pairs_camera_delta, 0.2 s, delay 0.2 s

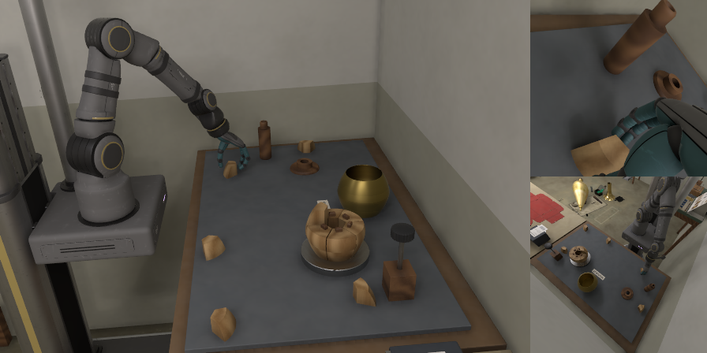R -101 -36 1497, -15 90 41, 96 2 29, 46, tips 13 10 105, 18 68 106, 3 69 106. Base. Camera 694, -5 -89 -46

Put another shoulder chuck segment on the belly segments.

position x=+0 y=+9 z=+5 rotation rx=+0.0 ry=+0.0 rz=-0.1 grip=-16 thumb thumb_x=+0 thumb_y=+8 thumb_z=+0 index index_x=+0 index_y=-10 index_z=+0 middle middle_x=+0 middle_y=-10 middle_z=+0 | base forward=+0 left=+0 turn_left=+0.0
